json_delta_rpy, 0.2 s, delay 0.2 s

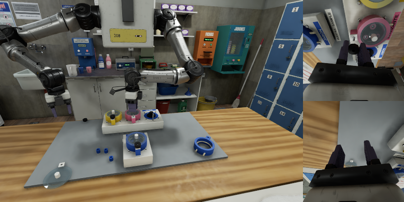R 316 -353 151, 0 0 -100, -42 91 0, 50. L 332 -2 154, 0 0 -100, -96 28 0, 25. Base. Camera 1000 -38 504, -89 18 -42, 19 98 2

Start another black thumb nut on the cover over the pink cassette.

{"left": {"position": {"x": -0.3, "y": 0.0, "z": -7.9}, "grip": 0.01}}
